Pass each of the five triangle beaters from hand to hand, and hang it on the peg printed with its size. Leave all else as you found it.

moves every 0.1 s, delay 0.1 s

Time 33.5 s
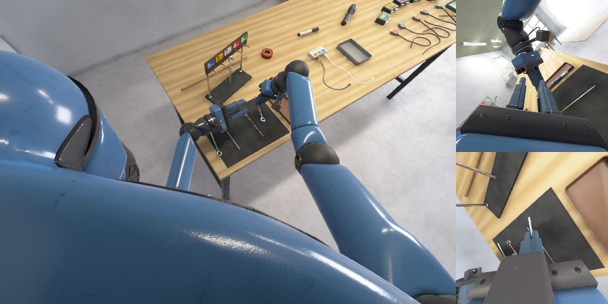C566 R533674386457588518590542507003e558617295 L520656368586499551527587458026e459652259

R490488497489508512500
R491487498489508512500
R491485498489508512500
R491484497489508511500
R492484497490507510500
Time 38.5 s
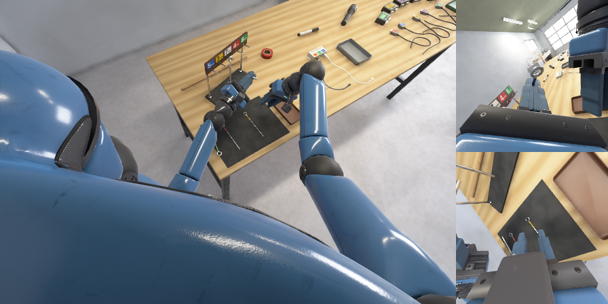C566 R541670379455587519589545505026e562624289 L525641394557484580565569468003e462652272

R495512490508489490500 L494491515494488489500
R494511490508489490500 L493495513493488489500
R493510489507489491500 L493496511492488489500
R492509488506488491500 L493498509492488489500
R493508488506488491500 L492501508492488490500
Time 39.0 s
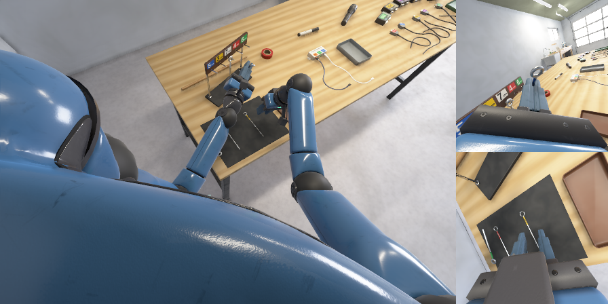C566 R538676374467591524592526529026e558632281 L522637401533486593584549477003e464652276

R493506488507488491500 L491504507491488490500
R494505488507489491500 L490505505491488490500
R496504488506490491500 L490507502491488490500
R498503490504492492500 L489509500490489490500
R500502492503494495500 L488510500490489491500
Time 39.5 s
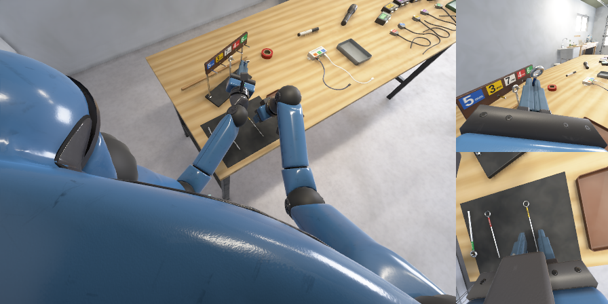C566 R535679367477593530586505550026e555638272 L517641404510498600596528491003e467651279

R501501495502496497500 L488511499490488491500
R501500497501498498500 L488513496490488491500
L487514494490488491500
L486514494490488492500
L485515493489488492500
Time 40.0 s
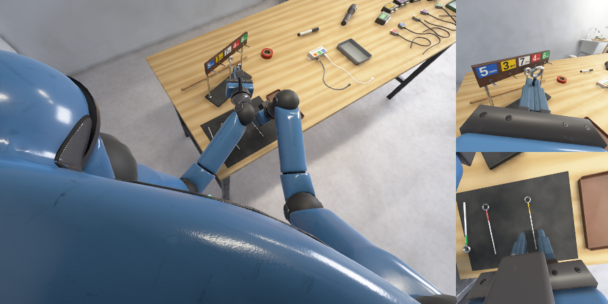C566 R535680365480593531584500555026e554640269 L509648402489517598599511510003e469651281

L485516492489488492500
L484516491489488493500
L482516493489489493500
L480514497491490494500
L482509501494493496500
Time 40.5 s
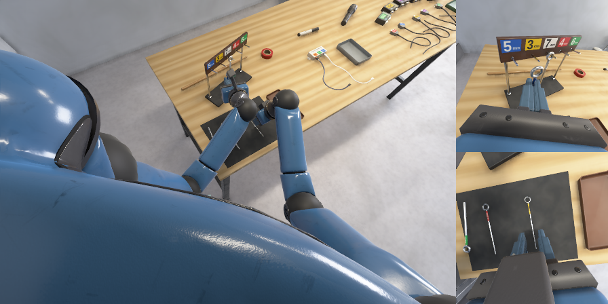C566 R535680365480593531584500555026e554640269 L500657398472539588596501530003e471650283

L487504504
L493500505499499500500
L497499503
hold
L500500500
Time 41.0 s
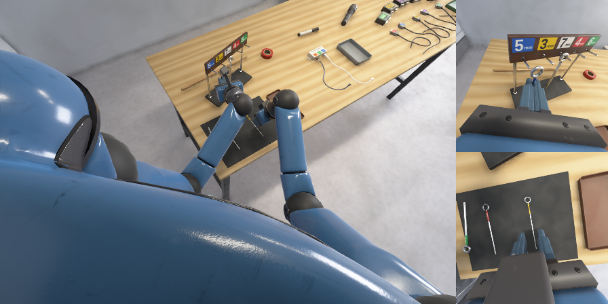C566 R535680365480593531584500555026e554640269 L495658400469543585594500534003e471650285

hold
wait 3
L496502502500501500500
L493505504500502500500
L492506506501502500500
L491505507
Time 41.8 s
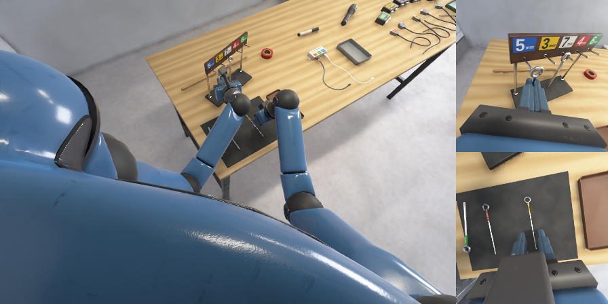C566 R535680365480593531584500555026e554640269 L494660401470543585594500533003e470650284

L491504507500501500500
L491502508
L492501507
L493501506
L495502504
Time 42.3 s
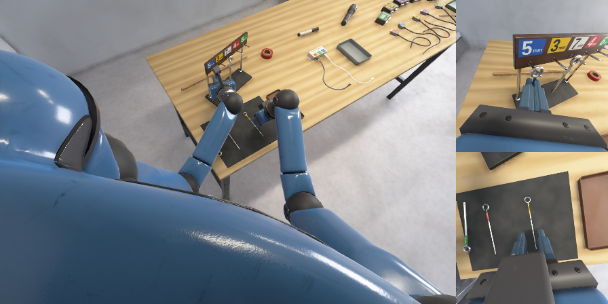C566 R535680365480593531584500555026e554640269 L489662405472543586595500531003e469650285

L497503503
hold
hold
L500500499
hold
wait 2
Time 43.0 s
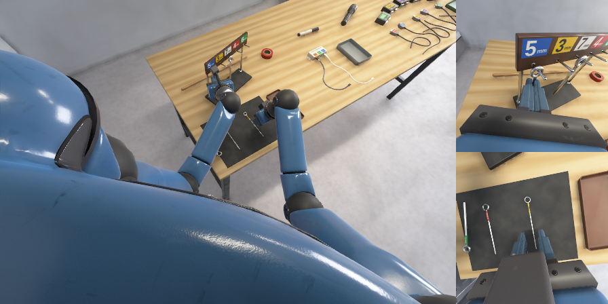C566 R535680365480593531584500555026e554640269 L488663406472543586595500531003e469650285

L500500500500500500523
hold
hold
hold
hold
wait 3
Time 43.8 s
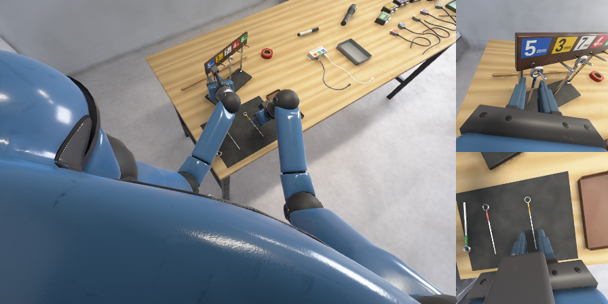C566 R535680365480593531584500555026e554640269 L488663406472543586595500531026e469650285

R500503500 L501499496
R499509501 L503499489
R499515501 L506500481
R500519500501500500500 L509500473
R500521499 L511498466499498498500
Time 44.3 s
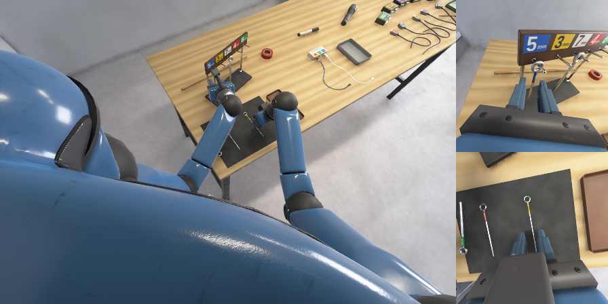C566 R535683366480593531584500555026e554640269 L489663402472543586595500531026e468651282

R500519499 L514494462497496494500
R500516500 L515491465494494490500
R500512500 L515491471491494487500
R500506500 L516491476490494486500
L518490478489494486500
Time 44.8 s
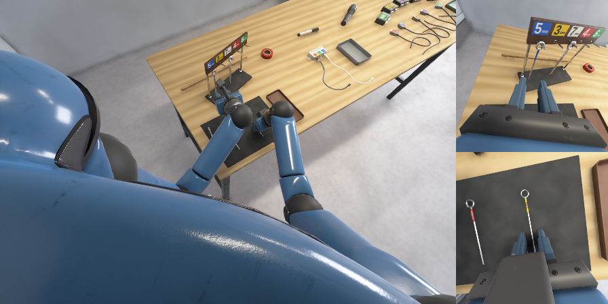C566 R535693366480593532584500555026e554641268 L497660384472553580592490539026e466652276

R500501500 L520489477488496487500
L521489475487497487500
L520490474488498488500
L518491474489499490500
L514492478490500493500
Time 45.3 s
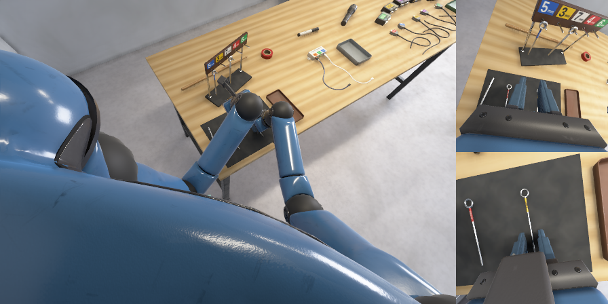C566 R535693366479593532584500555026e554641268 L507654370483574565585478548026e471651281

L509494484493500496500
L505497491496500498500
hold
L501499500
hold
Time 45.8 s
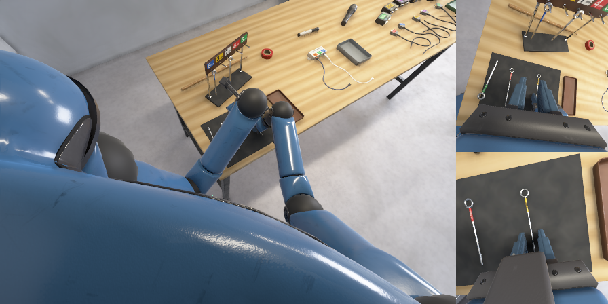C566 R535693366479593532584500555026e554641268 L512652362488582557583476551026e474650282

hold
R500501500500500500474
hold
hold
hold
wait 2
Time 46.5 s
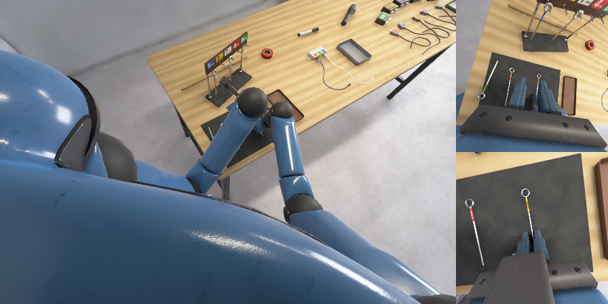C566 R535693366479593531584500555005e554641268 L512651363488582556583477551026e474650283

hold
hold
R500497500 L501501500500500499500
R500489500 L504501499499500498500
R497479500501498501500 L507502499498499498500
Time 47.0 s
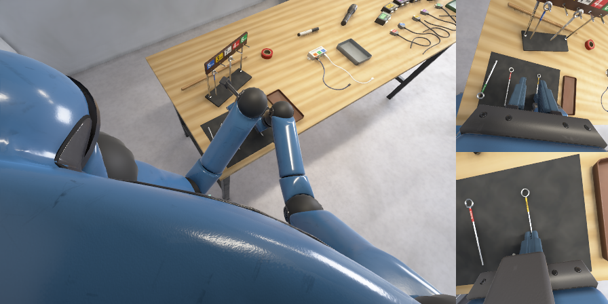C566 R535692366479593531584500555001e554641268 L512652362489582556583476551026e474650282

R493472499504496504500 L510503499498498498500
R488475498507493507500 L509503499498499498500
R485484497510491509500 L506501499498500498500
R483491498512491510500 L503500500
R482494498513492510500
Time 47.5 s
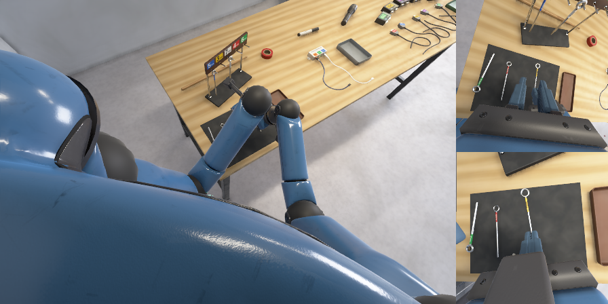C566 R529681365465585539577502564001e555643264 L516653362491584553581475553026e476649284

R484494497514493510500
R487493497515494511500
R489491496515495511500
R491489496516497510500
R494488496516499510500
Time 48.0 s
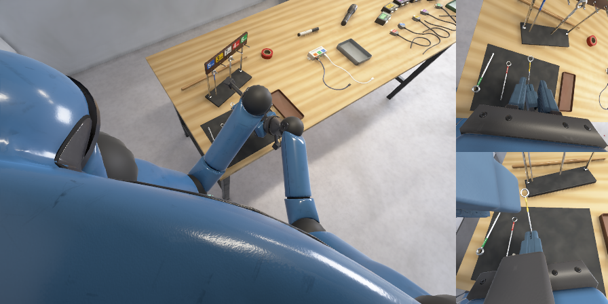C566 R522677363445563555569497572001e557647253 L516653362491584553581475553026e476649284

R498486495516500510500
R501486495515502508500
R504485495514503507500
R504487496511503506500
R503491497507502504500
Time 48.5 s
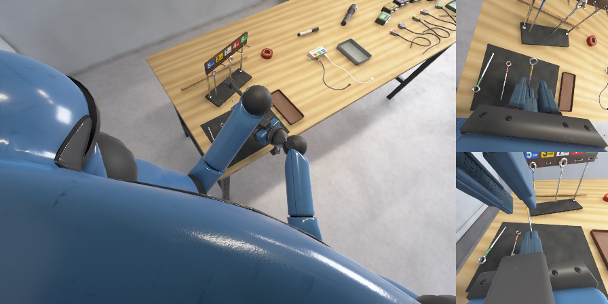C566 R522670361439536570572488569001e558651240 L516653362491584553581475553026e476649284

R502495498503501502500
hold
hold
hold
L500505503
R500499500 L499511507
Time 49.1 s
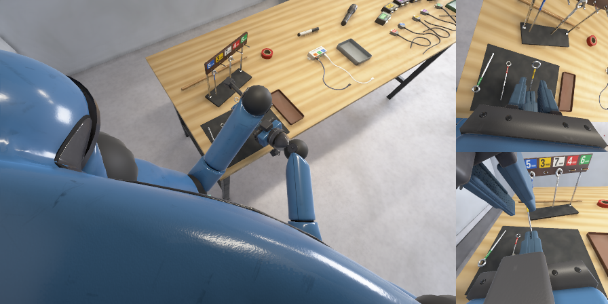C566 R522668360439532573573487567001e558651237 L516653362491584553581475553026e476649284

L498516509
L498516510
L499513508
R500500500501500500500 L500508505
L500503502
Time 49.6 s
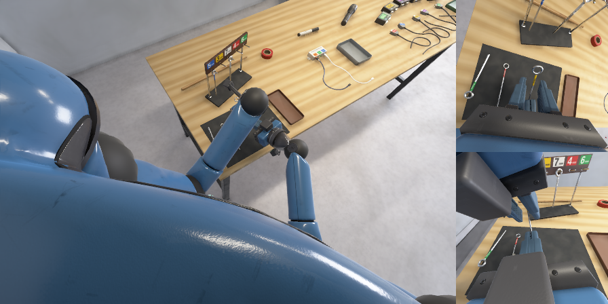C566 R522668360439532573573487567001e558651237 L516661367491584553581475553026e474650283

hold
hold
hold
L500500500500500500474
hold
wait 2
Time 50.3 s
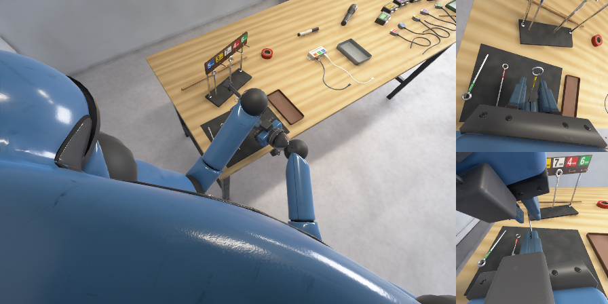C566 R522668360439531573573487567001e558651237 L516662367491584553581475553025e474650284

hold
hold
hold
hold
R500500500500500500525
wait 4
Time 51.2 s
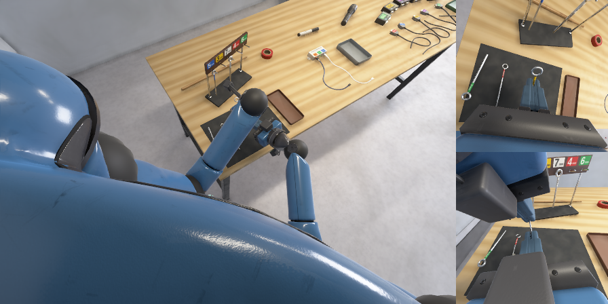C566 R522668360439531573573487567007e558651237 L516662367491584553581475553001e474650284

hold
R501498497
R505496493 L499500501
R509497485498500499500 L498501506502498502500
R511498476495499497500 L496502514504496505500
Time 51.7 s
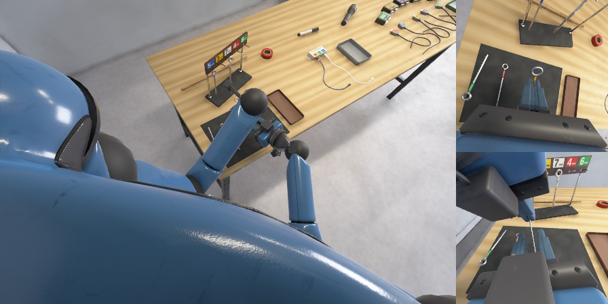C566 R523667359439531573573487567026e558651236 L515662368491584553581475553001e474650284

R509504472492499495500 L494503523506495508500
R504511476489499493500 L492504530508493512500
R501516481487500492500 L491503532509493514500
R501518484486502491500 L492501531510494515500
R504517486486504491500 L494498530510495515500
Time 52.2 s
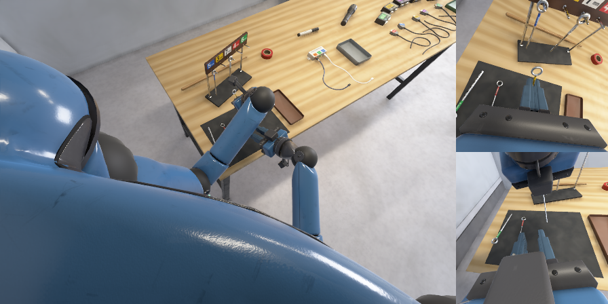C566 R527671346443549566571491569026e558652229 L512664381471574560579483559001e479648289

R506515486487505492500 L496495528511496515500
R508512487489505492500 L497492528511498516500
R509509489492505493500 L497491529510500516500
R508505492494504496500 L494491531509500515500
R505503495496502498500 L488492532508501512500
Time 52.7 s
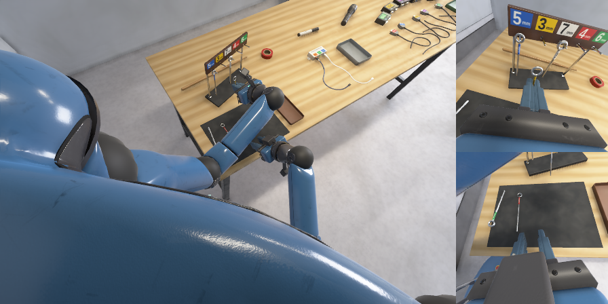C566 R531678339458570557576494564026e558652227 L509661397449550570579494562001e486643297

R502501498498501498500 L486494526505501508500
L487497516
L492498508
L496499503
hold
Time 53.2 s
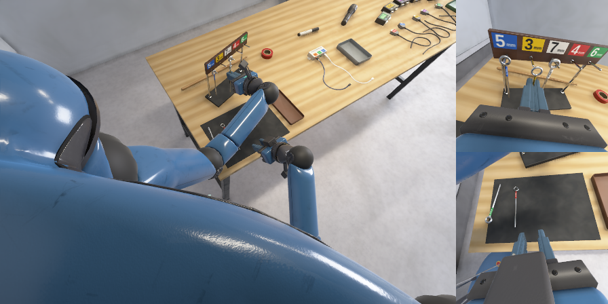C566 R532679338461574555578494563026e558652227 L503659409443537573579500561001e487641302

hold
R500500500 L499500500
hold
hold
hold
L497502503500501500500
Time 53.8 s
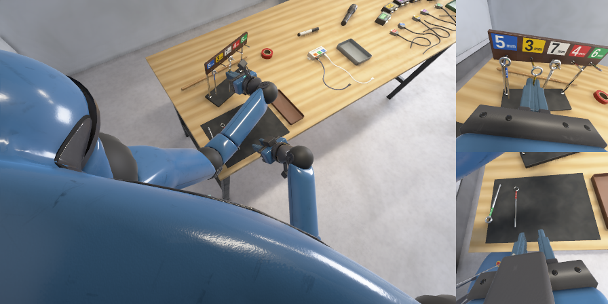C566 R532679338461574555578494563026e558652227 L503658409444537574579500561001e487641303

L494505506
L492505507
L491504508501501500500
L491503508
L491502507500500500500
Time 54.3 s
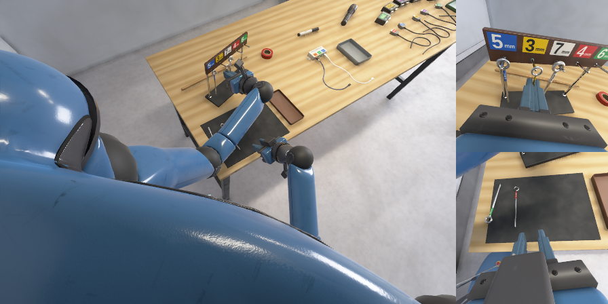C566 R532679338461574555578494563026e558652227 L499661412445537575580500560001e485641303

L493501507
L493502506
L495503504
L497503503
L499502501
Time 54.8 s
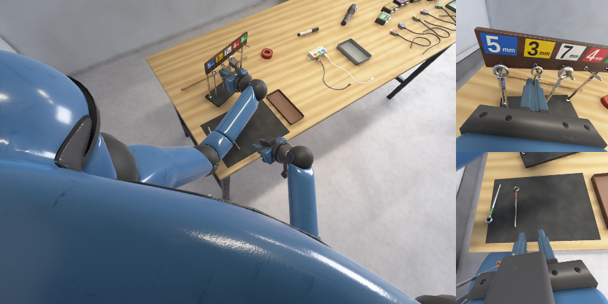C566 R532679338461574555578494563026e558652227 L495662415445537575580500560001e484641305

hold
hold
hold
L500499500500500500525
hold
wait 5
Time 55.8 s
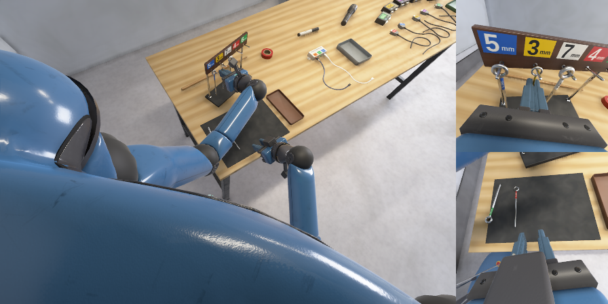C566 R532679338461574555578494563026e558652227 L495662416445537575580500560001e484641305

hold
hold
hold
L502500496
L506500491
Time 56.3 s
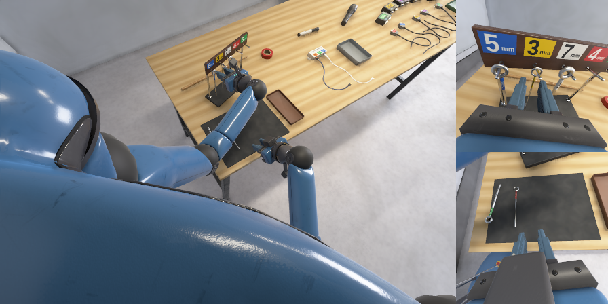C566 R532679338461574555578494563026e558652227 L495662416445537575580500560026e484641305

R497501502499500500500 L512500483
R494502504497500499500 L517499476
R489504508496500498500 L512497469499498497500
R483505511494499496500 L499495464496496492500
R478504513492500495500 L485493464494495488500
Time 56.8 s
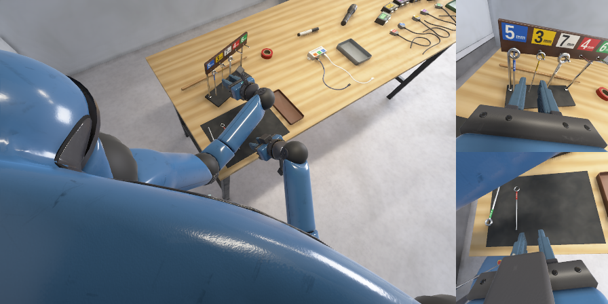C566 R528681340462577551577496563026e557652231 L501662403445540573579497561026e484643299

R475503515491501495500 L476492467492495485500
R474502515490502495500 L472491468491497484500
R476499514490503495500 L474490467492500483500
R479497512491505496500 L477489465493502483500
R481496510493505496500 L481487462493505484500
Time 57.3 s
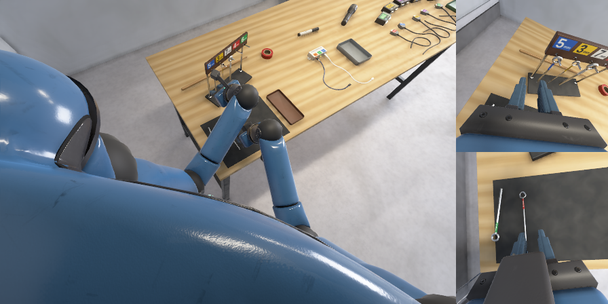C566 R515682348472588538579499561026e552648248 L489657384458564564574484565026e474649287

R484495507494504496500 L485486461494507486500
R487495505495504497500 L489486463495507489500
R490496504497503498500 L493488471497505492500
R494497503 L497491482498503495500
R497499501499500500500 L499495491499502497500
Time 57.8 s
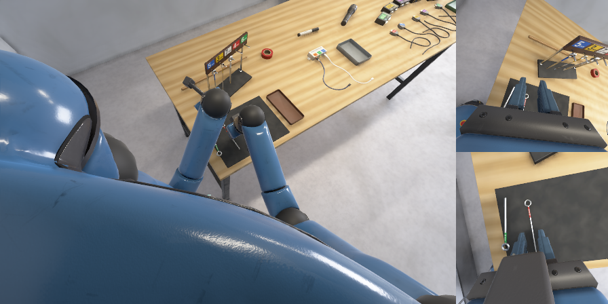C566 R508680352480593531584500555026e546644259 L483650366480576561576473559026e464652274

R499500501 L500498496
L499499498
hold
R500499499
hold
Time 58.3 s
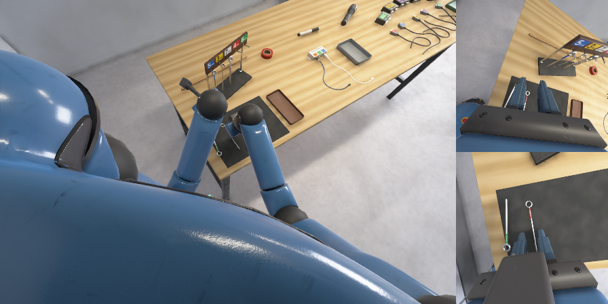C566 R507680352480593531584500555026e545643260 L483649364482577561577472558026e462652272

hold
R502506498500501500500
R503512496
R504517495
R504519495500500499500
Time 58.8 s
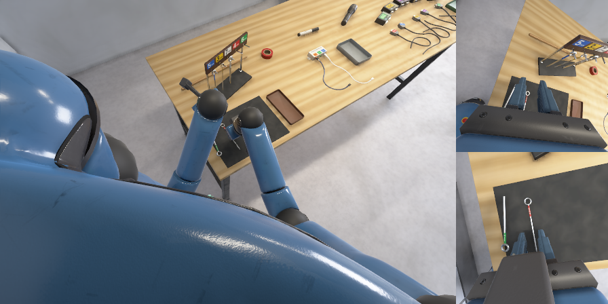C566 R508683351480593531584500554026e546644259 L483649364482577561577472558026e462652272

R502520496
R500518499
R500514500
R500510500
R501506500
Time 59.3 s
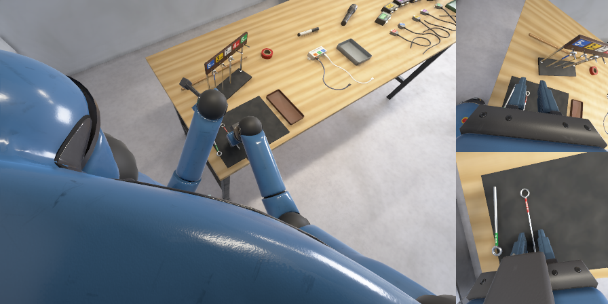C566 R509693349481593531584500554026e547645256 L483649364482577561577472558026e462652272

hold
hold
hold
R500501500500500500474
hold
hold
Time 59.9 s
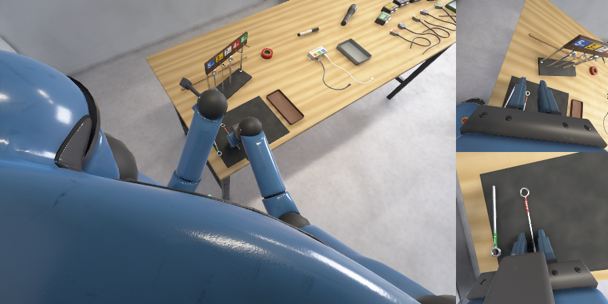C566 R509693350480593531584500554026e547645256 L483649364482577561577472558026e462652272

R501501500
hold
hold
R500500500 L501500501
R500493500 L503500502499501500500
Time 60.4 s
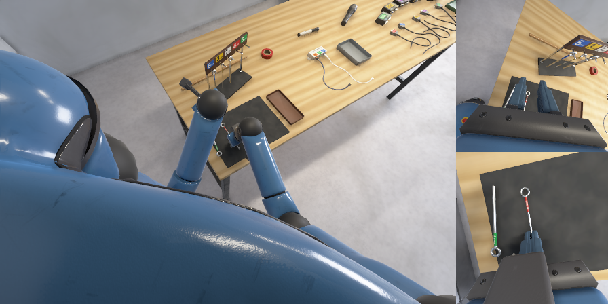C566 R509693350480593531584500554002e547645256 L483649364482577561577472558026e462652272

R500485500 L506501503
R499476502501497503500 L511502504499501500500
R498471504502493506500 L516502506498501500500
R497477506503490509500 L522502509498501500500
R497487509505489512500 L527502511498502499500
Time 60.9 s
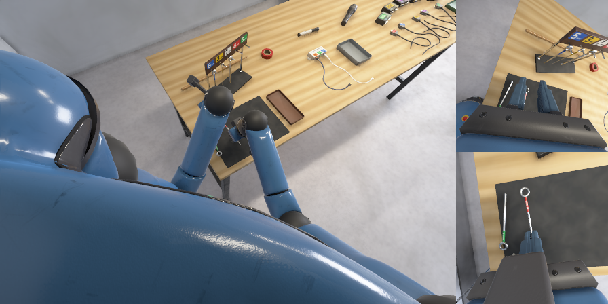C566 R508683351473591531580503560002e547645257 L489650367483579559578473557026e465652276

R497492511507489513500 L530502511497503499500
R499494511508490513500 L530501510497502500500
R501493512510492513500 L531500508497502500500
R504492513511494513500 L531499507497502500500
R507491514512495513500 L530498506497502500500
